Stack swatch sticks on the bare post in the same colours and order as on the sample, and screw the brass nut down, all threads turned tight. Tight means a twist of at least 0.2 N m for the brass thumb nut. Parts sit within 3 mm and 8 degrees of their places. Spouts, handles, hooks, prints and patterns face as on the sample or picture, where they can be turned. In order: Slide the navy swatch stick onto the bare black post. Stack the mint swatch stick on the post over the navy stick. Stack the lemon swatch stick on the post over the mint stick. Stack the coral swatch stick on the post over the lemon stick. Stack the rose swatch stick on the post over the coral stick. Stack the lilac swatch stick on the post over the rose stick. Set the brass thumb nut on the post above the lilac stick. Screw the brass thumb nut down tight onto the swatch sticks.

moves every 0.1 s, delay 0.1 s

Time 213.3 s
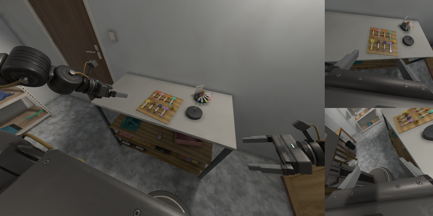C547 R575600290421556523543524587110e655579219 L444587362544566561581500442110e357539297

hold
B500500495
B500500483
B500500467
R502500499 L502500500 B500500451
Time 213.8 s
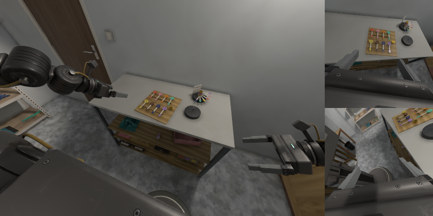C547 R575600290421556523543524587110e656579219 L445587362544566561581500442110e357539297

L503499500 B500500440
B500500432
L501499500 B500500429
B500500430
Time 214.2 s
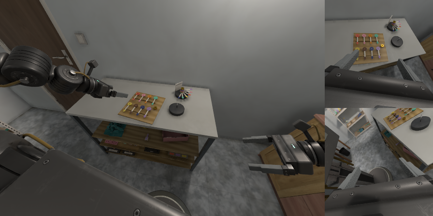C547 R575600290421556523543524587110e655579218 L445587362544566561581500442110e357538297

B500500436
B500500446
B500500460
R499500500 B500500475
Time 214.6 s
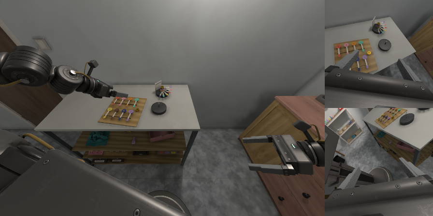C547 R575600290420556523543524587110e655579218 L445587362543566561581500442110e357537297

L498500500
R498500501 L497500499
hold
hold
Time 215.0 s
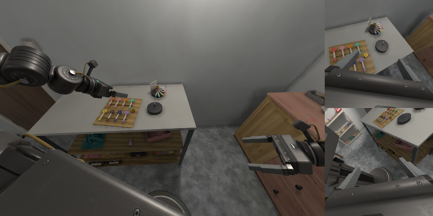C547 R575600290421556523543524587110e655579219 L444587362544566561581500442110e357539297

hold
L501500500
hold
hold
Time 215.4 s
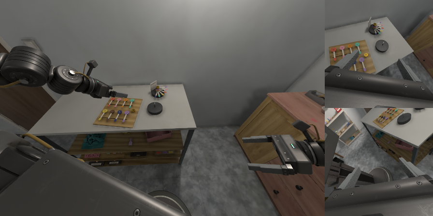C547 R575600290421556523543524587110e655579219 L444587362543566561581500442110e357539297

L496505504500502500494
L492511508500504500500
L487521515500505500494e498580505
L482528520500505500500
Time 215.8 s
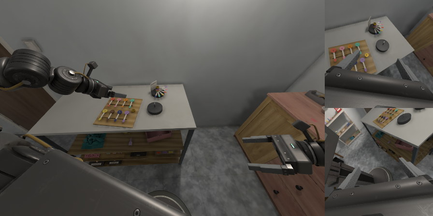C547 R575601290420556523542524587110e655579219 L442591365546566559579500438100e355556298

L476536524499504500494
L473539526499504501500
L472541527500504501494
L472542528500504501500
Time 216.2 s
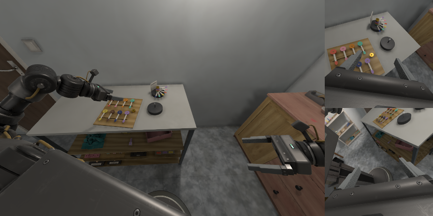C547 R575601290421556523543524587110e655579219 L432606374550567555575500433088e359583296

L473545527500504501494
L475547525500504501500
L479551521500504501494
L483552517500505501500
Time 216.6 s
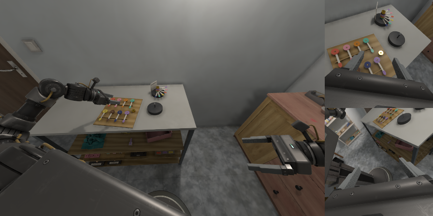C547 R575601290421556523543524587110e655579219 L423624384553567552570500429076e362592294

L488551512500505500494
L490549509500504500500
L494543506500504501494
L496536503500504501500
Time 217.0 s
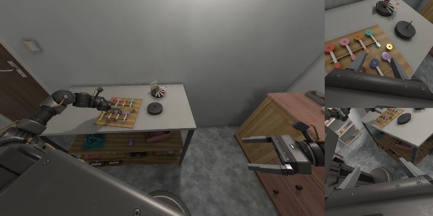C547 R575601290421556523543524587110e655579219 L419643388556567548565499424064e365598295

L499526501500503501494e507512502
L500517500500502500500
L500508500500501500494
hold
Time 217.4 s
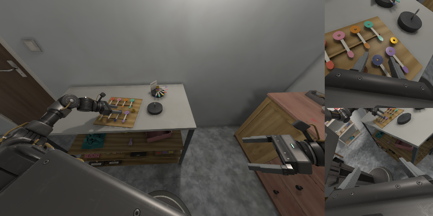C547 R575600290421556523543524587110e655579219 L419651388558568546562500422052e367601296

L499500500500500500497
hold
hold
L502505501500500500494
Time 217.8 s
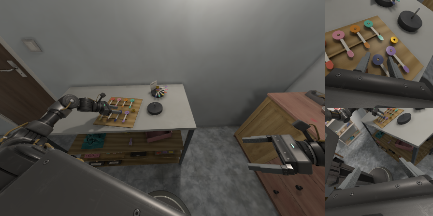C547 R575600290421556523543524587110e655579219 L419651388558568546562500422049e367601296

L504509502
L503511502501501500500
L501509501
hold
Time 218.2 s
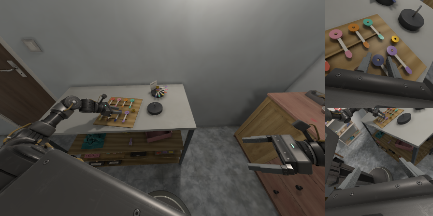C547 R575600290421556523543524587110e655579219 L420654389558567546562500421043e369603297

hold
L500500500
L501500500500500500494
hold
L500500500
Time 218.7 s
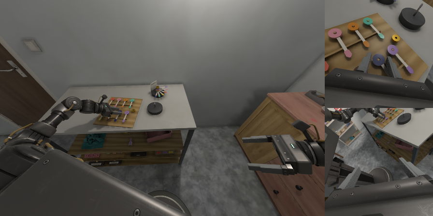C547 R575600290421556523543524587110e655579219 L420655389558567546562500421043e369603297

L499500500500500500494
hold
L500500500500500501494
hold
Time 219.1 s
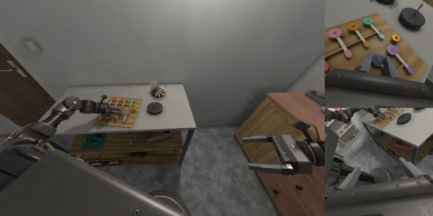C547 R575600290421556523543524587110e655579219 L420655389558567546562500421034e369603297

L501500500500500500494
hold
hold
L500493500
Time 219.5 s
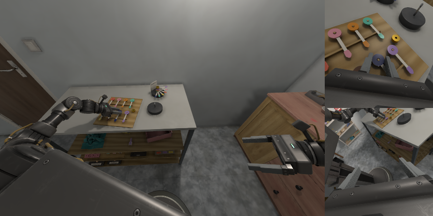C547 R575600290421556523543524587110e655579219 L420655389558567546562500421034e369603297

L501484500
L505472501
L512464502
L526463504
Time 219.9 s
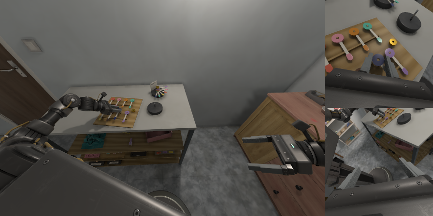C547 R575600290421556523543524587110e655579219 L422646389558567546562501421034e367600298

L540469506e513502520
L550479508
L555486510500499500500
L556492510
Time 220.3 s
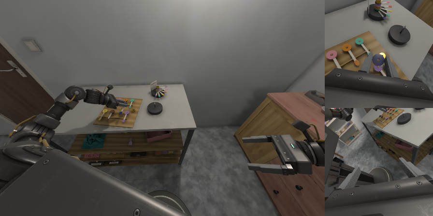C547 R575600290421556523543524587110e655579219 L439636392558568546562501422034e374602306

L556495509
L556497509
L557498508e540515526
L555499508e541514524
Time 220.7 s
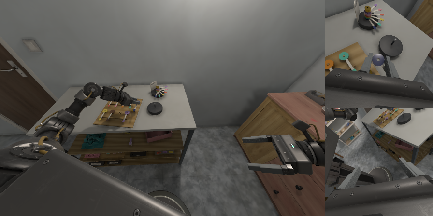C547 R575600290421556523543524587110e655579219 L461635396557568546562501422031e388607317

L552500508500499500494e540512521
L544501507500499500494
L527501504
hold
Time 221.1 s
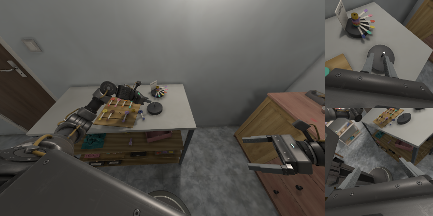C547 R575600290421556523543524587110e655579219 L478635399557568547563500422028e401610324

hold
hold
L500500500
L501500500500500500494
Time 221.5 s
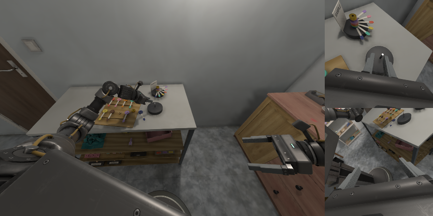C547 R575600290421556523543524587110e655579219 L479635399557568547563501422022e401610324

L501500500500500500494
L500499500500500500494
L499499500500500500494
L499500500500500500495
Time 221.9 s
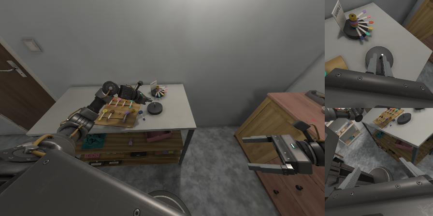C547 R575600290421556523543524587110e655579219 L479635399557568547563501422010e401610324

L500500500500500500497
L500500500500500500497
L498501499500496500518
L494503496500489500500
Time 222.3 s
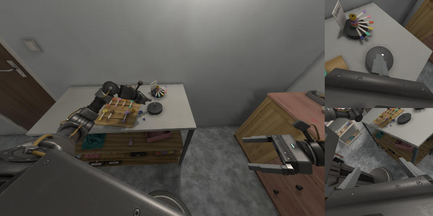C547 R575600290421556523543524587110e655579219 L478635399556568548564501423000e401611324

L490505493501483500500
L488506492501480500500
L487507491501479500500
L487507492501479499500
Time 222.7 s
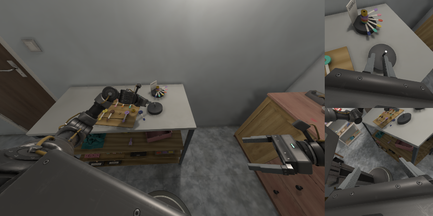C547 R575600290421556523543524587110e655579219 L474637396543567561581501441022e399615319

L487507492501479499500
L486507492501479500500
L486507491500479500500e509514491
L487507491501479500500
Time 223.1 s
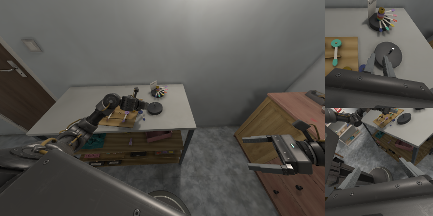C547 R575600290421556523543524587110e655579219 L469640393525566571594501467022e400620314

L488508492501479500500
L488509492501479500500
L488510492500478500500
L488511492500478500500
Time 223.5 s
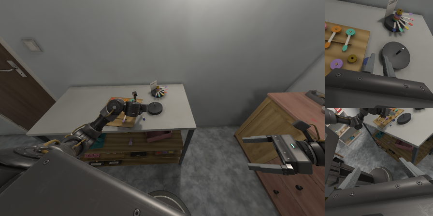C547 R575600290421556523543524587110e655579219 L464643390504565576600501494022e405626310

L490512493501479500500
L491513494501479500500
L492514496501479500500
L494516496500479500500
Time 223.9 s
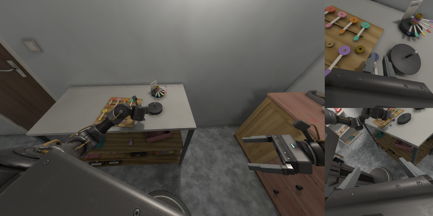C547 R575600290421556523543524587110e655579219 L460649387482565574597500523022e408626312

L496515498500481500500
L498513498500484500500
L499509499501488500500
L500505499
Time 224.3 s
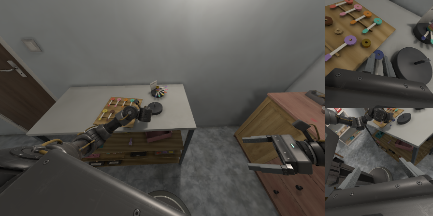C547 R575600290421556523543524587110e655579219 L459654386466564569590500544022e414627314

hold
L500501500
hold
L500500500500500500497
L500502500
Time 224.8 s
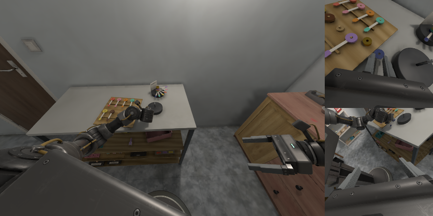C547 R575600290421556523543524587110e655579219 L459654386465564568589500546022e414627315

L500504501
L500505501499500500496
L500505501
L501506500
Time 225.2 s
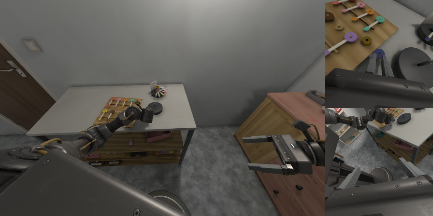C547 R575600290421556523543524587110e655579219 L459656387465565568589500546015e414626315

L501506500
L500505500
L500505500
hold
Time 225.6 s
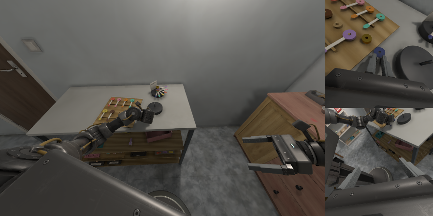C547 R575600290421556523543524587110e655579219 L459658387465565568589500546015e414625316

hold
hold
L500500500500500500497
hold
hold
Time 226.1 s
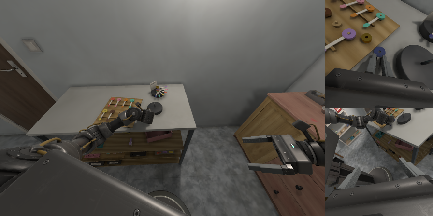C547 R575600290421556523543524587110e655579219 L460659387465565568589500546012e414625316

L500500500500500500497
hold
L500500499500500500497
hold
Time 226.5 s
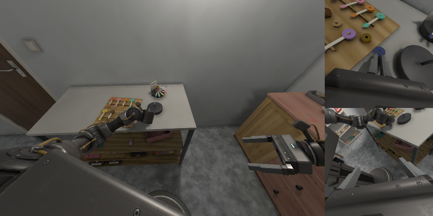C547 R575600290421556523543524587110e655579219 L460659387465565568589500546008e414625316

hold
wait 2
L501495500
L501489500
L502482500
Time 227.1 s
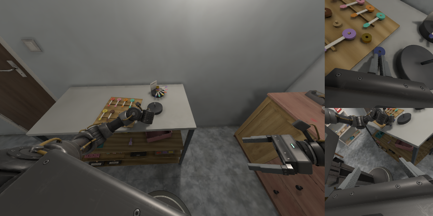C547 R575600290421556523543524587110e655579219 L460658387465565568589500546008e414626316

L501479500
L502480500
L501484500
L501491501
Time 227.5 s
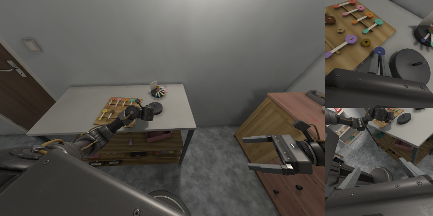C547 R575600290421556523543524587110e655579219 L460650387465565568589500546008e418629314

hold
hold
hold
L501493500501507500500
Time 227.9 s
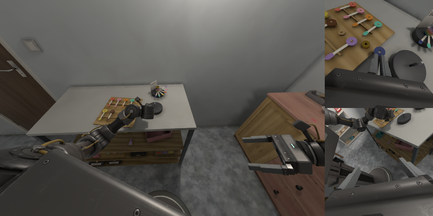C547 R575600290421556523543524587110e655579219 L461649387465565568589500546008e418629314

L505485501501513500500
L511475503500517500500
L520470505499517500500
L531473509500517500500
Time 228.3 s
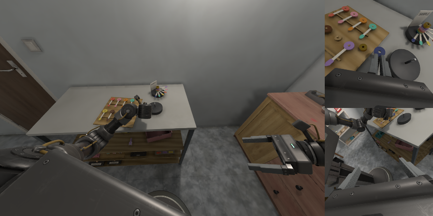C547 R575600290421556523543524587110e655579219 L464642388477565573595500530008e419631311

L540480513501517500500
L541489514501517500500
L536496512500517500500
L527503509500517500500
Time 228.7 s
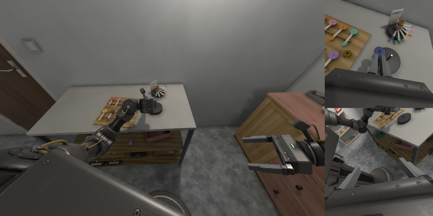C547 R575600290421556523543524587110e655579219 L478635392494564576600500508008e426630315

L520507507500515500500
L510510504500510500500
L503509501
L500507500
